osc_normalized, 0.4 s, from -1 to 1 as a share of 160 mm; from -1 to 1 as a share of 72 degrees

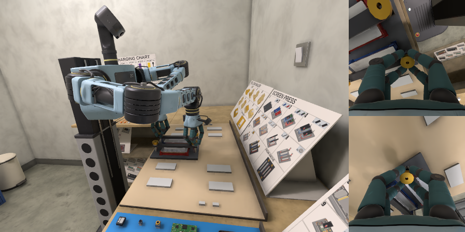R 428 -50 73, 0 -1 -100, -54 -84 0, 6, tips 19 -10 131, 19 12 131, -19 11 132, -19 -12 132. L 239 47 71, 0 0 -100, -92 40 0, 5, tips 21 9 129, 19 -13 131, -19 -6 129, -19 11 131. Base. Camera 494 -720 410, -21 93 -29, 98 19 -9

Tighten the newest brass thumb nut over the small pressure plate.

[0.002, -0.002, 0.000, -0.002, 0.002, -0.464, 1.00, 0.001, 0.026, -0.014, 0.000, -0.043, -0.018, 0.000, -0.047, -0.023, 0.000, 0.049, -0.020, 0.001, 0.000, 0.008, -0.001, -0.001, 0.165, 0.63, -0.006, 0.004, -0.001, 0.000, -0.008, -0.001, 0.000, -0.004, -0.002, 0.000, 0.009, 0.000, 0.000, 0.000, 0.000]
